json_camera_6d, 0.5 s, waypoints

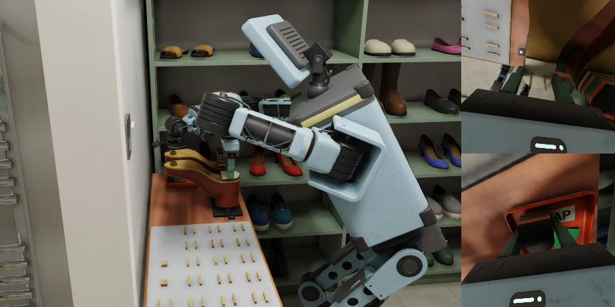R -207 94 1848, 0 94 33, 0 -33 94, 61. L -4 61 1574, -1 94 34, -13 -34 93, 57. Base. Camera 723, 0 -94 -33
{"right": {"position": [-0.207, 0.094, 1.848], "rotation": [-1.000, 0.002, -0.004, -0.005, -0.334, 0.942], "gripper": 0.061}, "left": {"position": [-0.004, 0.061, 1.574], "rotation": [-0.992, 0.036, -0.124, -0.129, -0.337, 0.933], "gripper": 0.057}, "base": [0.000, 0.000, 0.000]}

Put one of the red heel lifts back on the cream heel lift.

{"right": {"position": [-0.207, 0.094, 1.848], "rotation": [-1.000, 0.002, -0.004, -0.005, -0.335, 0.942], "gripper": 0.016}, "left": {"position": [-0.003, 0.062, 1.574], "rotation": [-0.992, 0.036, -0.124, -0.129, -0.337, 0.933], "gripper": 0.068}, "base": [0.000, 0.000, 0.000]}
